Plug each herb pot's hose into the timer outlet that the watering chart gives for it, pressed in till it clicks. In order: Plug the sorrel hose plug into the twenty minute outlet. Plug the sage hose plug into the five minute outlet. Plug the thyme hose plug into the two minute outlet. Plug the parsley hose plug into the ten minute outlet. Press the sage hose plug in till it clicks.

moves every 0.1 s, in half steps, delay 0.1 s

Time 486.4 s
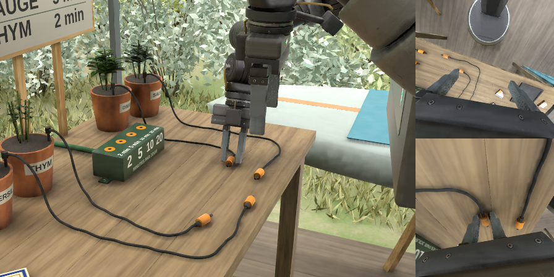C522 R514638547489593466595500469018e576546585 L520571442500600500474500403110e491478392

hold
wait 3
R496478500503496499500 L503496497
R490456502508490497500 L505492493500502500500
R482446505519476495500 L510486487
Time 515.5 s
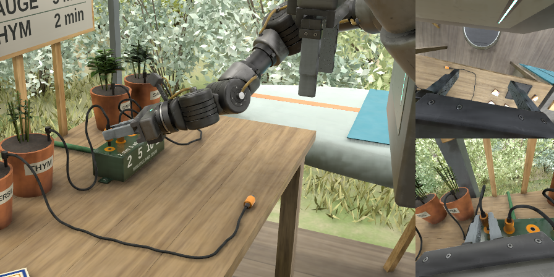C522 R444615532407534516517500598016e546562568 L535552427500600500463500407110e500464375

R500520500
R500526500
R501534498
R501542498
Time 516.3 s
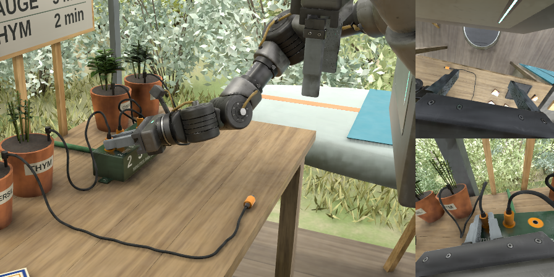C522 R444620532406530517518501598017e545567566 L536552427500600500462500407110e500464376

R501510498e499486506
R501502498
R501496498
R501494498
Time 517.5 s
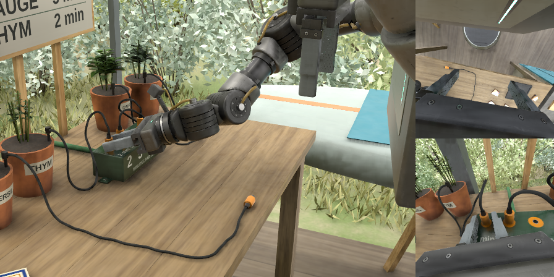C522 R444621532407534516517500598030e545565567 L535552427500600500463500407110e500464375

R520488493
R538480488500496496500
R552482481498484484500
R557486474497470472500
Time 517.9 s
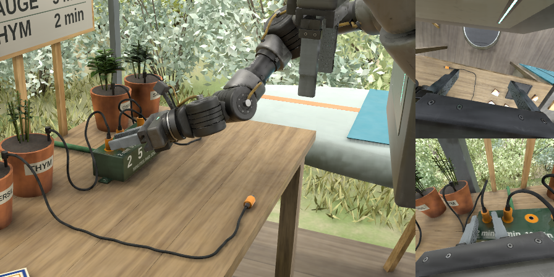C522 R449619530408536514515500599030e547564568 L535552427500600500462500407110e500464375

R561492470498462464500e537420544
R562496468500460461500
R565500465501460457500
R569502462504460456500
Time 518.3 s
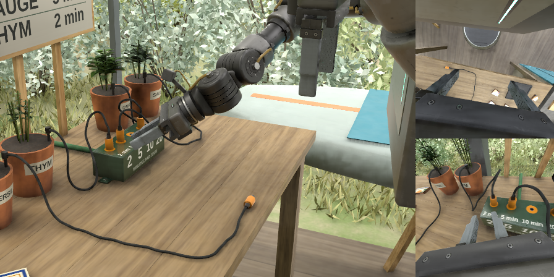C522 R461617525418556493491499600030e554551576 L535552427500600500463500407110e500464375

R574502460508460456500
R576504459512460457500
R578506455515462456500e461440485
R578506455516462457500e453440473
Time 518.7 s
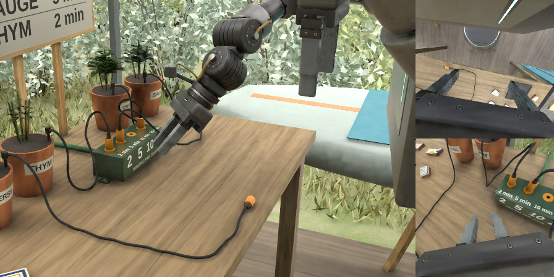C522 R476617517441577478464499593030e554539578 L535552427500600500463500407110e500464375

R581506454520462459500e440442463
R583510453522462459500
R581510452526464461500
R579512453529466462500
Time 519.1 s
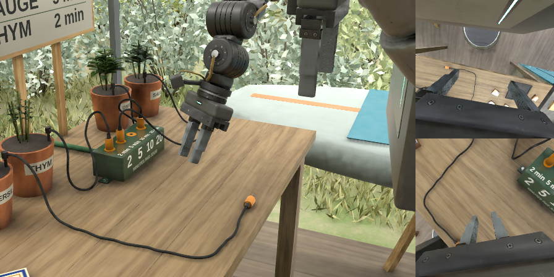C522 R492619508469593478442500581030e544528572 L535552427500600500463500407110e501464375

R577514457531466463500
R574516460532464466500
R568518464533466469500
R564520467537466470500
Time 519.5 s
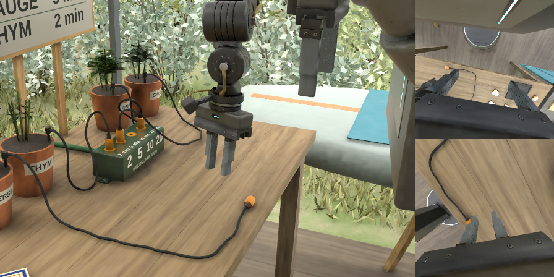C522 R505621501492599492426500567030e528522557 L535552427500600500463500407110e501464375

R556520472538466473500
R546522479536468476500e427504371
R537524485529478482500
R528526490520486489500
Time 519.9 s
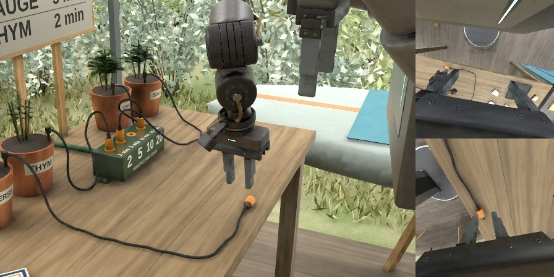C522 R517626495510598520411500546030e512522533 L535552427500600500462500407110e500464375

R519522497509492493500
R507512503
hold
hold
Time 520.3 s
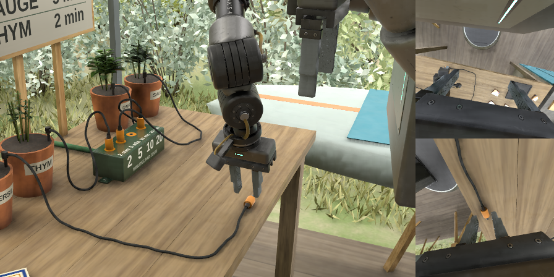C522 R520629494513595527409500542030e508526523 L535552427500600500462500407110e500464376

hold
R501514503500494500500
R505528509500488500500
R506536511
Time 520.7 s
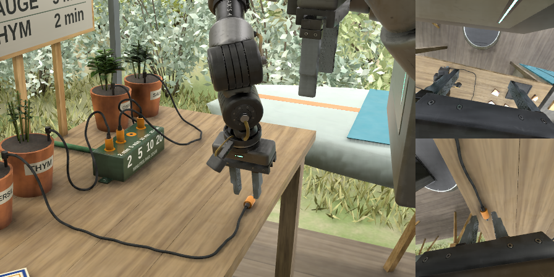C522 R521631495512595527408500540030e508526523 L535552427500600500462500407110e500464376

R504534511
R504526506
R503516503
hold
